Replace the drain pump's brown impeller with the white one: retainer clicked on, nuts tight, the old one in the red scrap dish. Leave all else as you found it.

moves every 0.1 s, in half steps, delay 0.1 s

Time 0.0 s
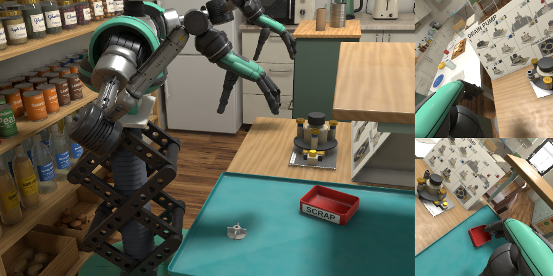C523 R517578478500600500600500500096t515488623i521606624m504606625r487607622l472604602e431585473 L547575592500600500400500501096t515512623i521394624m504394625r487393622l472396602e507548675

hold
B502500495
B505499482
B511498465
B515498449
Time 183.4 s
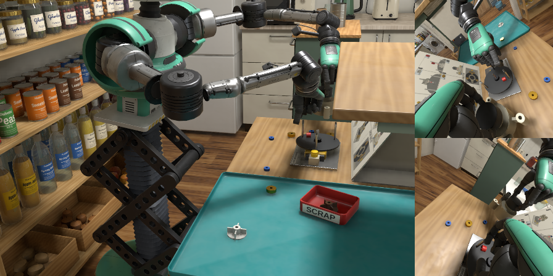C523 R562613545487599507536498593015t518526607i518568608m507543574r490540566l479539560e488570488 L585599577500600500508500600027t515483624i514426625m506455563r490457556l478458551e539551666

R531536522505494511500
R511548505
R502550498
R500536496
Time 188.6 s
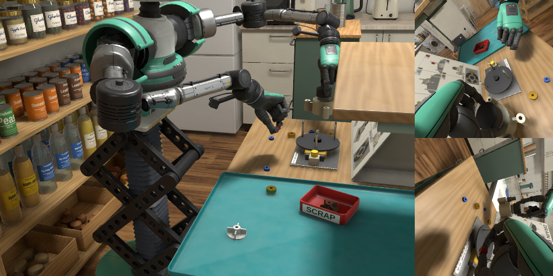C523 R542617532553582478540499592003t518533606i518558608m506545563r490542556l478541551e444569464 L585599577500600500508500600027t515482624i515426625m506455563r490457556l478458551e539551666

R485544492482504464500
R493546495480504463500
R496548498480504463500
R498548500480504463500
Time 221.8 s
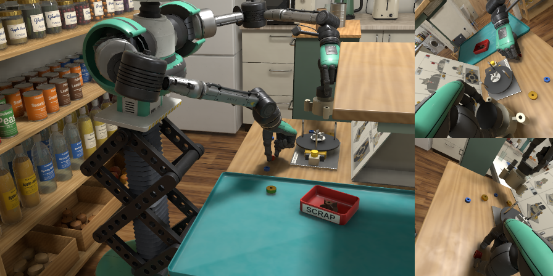C523 R538633531487598512567500574009t515529625i515564626m507543574r490541566l478539559e462556468 L585599577500600500508500600027t515482624i515425625m506455563r490457556l478458551e539551666

R502502498529500530500
R504502499527500528500
R502502498518500516500
R500500500507500507500
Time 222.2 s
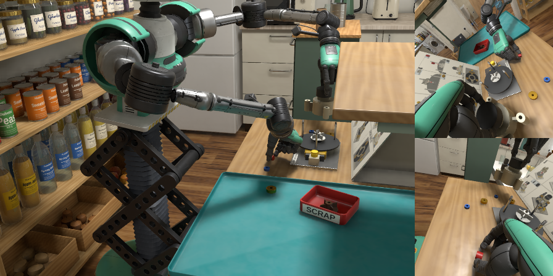C523 R538634531469591528567500574009t515529625i515564626m507543574r490541566l478539559e465562469 L585599577500600500508500600027t515482624i515425625m506455563r490457556l478458551e539551666

hold
hold
hold
hold
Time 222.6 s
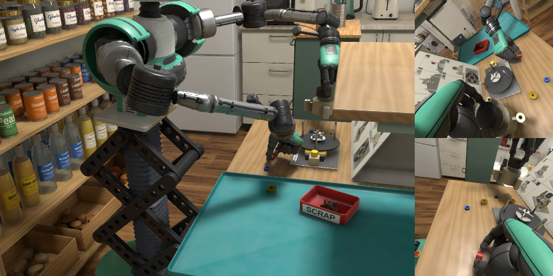C523 R538633531469591528567500574009t515529625i515564626m507543574r490541566l478539559e465562469 L585599577500600500508500600027t515482624i515425625m506455563r490457556l478458551e539551666

R500504498502494498500
R500506496504488497500
R500506496502490496500
hold
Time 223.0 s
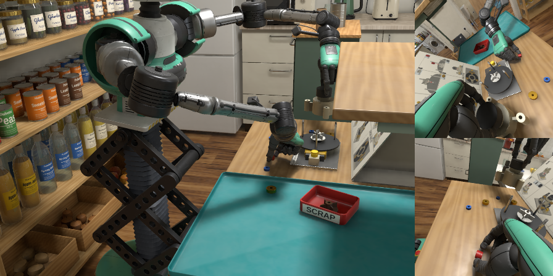C523 R539634531469591528563497578009t517530625i515564626m507543574r490541566l478539559e466564470 L585599577500600500508500600027t515482624i515425625m506455563r490457556l478458551e539551666

hold
Rt498503500i501495500
Rt498505500i501493500
Rt498505500
Rt498504499i500496499
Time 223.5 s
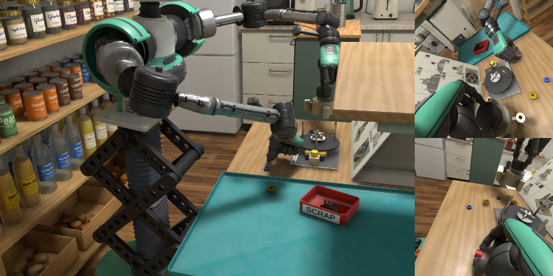C523 R539634531469591528563497578005t517532625i516560626m507543574r490541566l478539559e466564470 L585599577500600500508500600027t515482624i515425625m506455563r490457556l478458551e539551666

Rt498508497i501492497m500500498r500500499l501500499
Rt499511496i502490496m500500497r500500497l501500497
R500502502t499510497m500500497
R498494504491500489500m500500497r500500497l501500497
